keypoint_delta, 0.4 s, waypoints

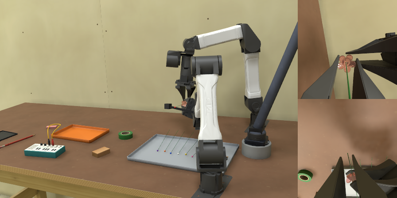R 151 353 1371, -13 98 -11, 93 9 -35, 17. L 134 355 1323, -7 4 100, 41 -91 7, 27. Camera 483, -1 24 97, 100 5 0

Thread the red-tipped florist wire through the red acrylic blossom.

R500506499503502499503500498 L500500500498504499502496500
